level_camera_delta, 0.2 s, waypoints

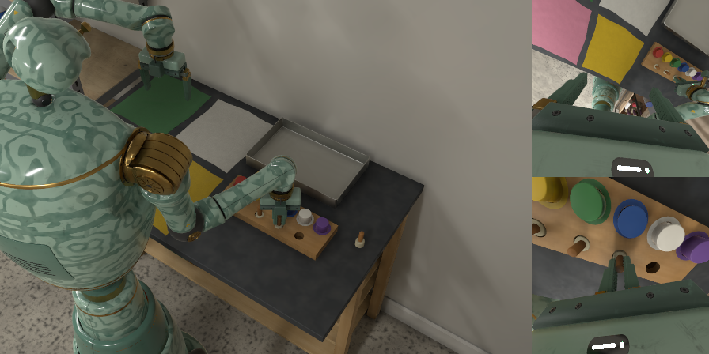R 39 1357 1040, -1 100 -1, 100 1 -1, 12. L -264 1024 1224, 0 100 0, 94 0 -35, 110. Base. Camera 1413, 0 75 66, 100 0 0

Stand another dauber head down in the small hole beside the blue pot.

R500504500500500500494 L500500500 B500500500
